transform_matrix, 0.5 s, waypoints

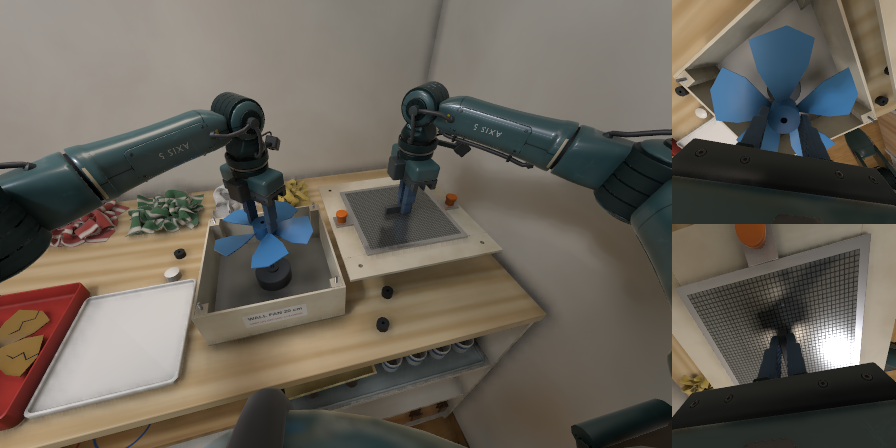R 534 -266 187, 0 0 -100, -100 -1 0, 9. L 550 35 184, 0 0 -100, -70 -71 -1, 41. Base. Camera 112 -19 532, 74 -17 -65, -22 -98 0
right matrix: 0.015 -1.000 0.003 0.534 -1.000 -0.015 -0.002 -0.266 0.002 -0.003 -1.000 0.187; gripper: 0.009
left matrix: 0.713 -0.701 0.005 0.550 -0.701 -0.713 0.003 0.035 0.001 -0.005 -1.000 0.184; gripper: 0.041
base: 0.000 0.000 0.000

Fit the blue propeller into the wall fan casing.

right matrix: 0.015 -1.000 0.005 0.534 -1.000 -0.015 0.000 -0.266 0.001 -0.005 -1.000 0.189; gripper: 0.000
left matrix: 0.713 -0.701 0.005 0.551 -0.701 -0.713 0.003 0.036 0.002 -0.005 -1.000 0.128; gripper: 0.031
